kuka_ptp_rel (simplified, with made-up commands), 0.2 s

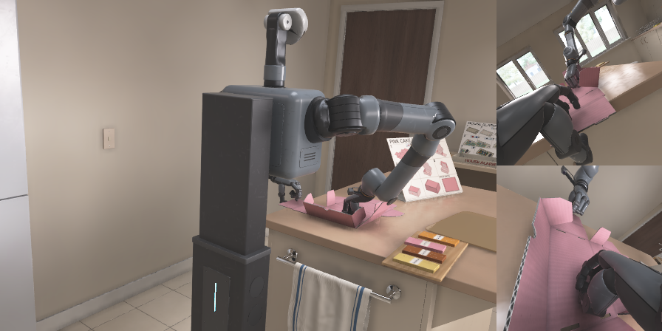R joints 80 53 -124 99 -20 -5 110, 493 -62 -3, -1 2 -100, 57 82 1, 0, tips 14 47 102, 24 44 104, 6 43 70, -13 41 62. L joints 29 46 -31 67 121 -81 -88, 508 220 2, -14 -46 -88, -5 89 -46, 30, tips 17 -14 108, 27 -78 109, 6 -44 75, -13 -40 67. Torso joints 782. Base. Camera -1009 -811 557, 74 63 -22, 65 -75 5

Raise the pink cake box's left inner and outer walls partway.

R: PTP_REL {A1 0.01, A2 -0.06, A3 0.00, A4 -0.07, A5 0.03, A6 0.04, A7 0.01}
R: GRIP(0.1)
R: SET_thumb({thumb_x 0.0, thumb_y 1.1, thumb_z -0.1})
R: SET_middle({middle_x 0.0, middle_y 0.0, middle_z -1.2})
L: PTP_REL {A1 -0.16, A2 -0.79, A3 -0.41, A4 0.97, A5 -0.59, A6 1.27, A7 0.73}
L: GRIP(29.9)
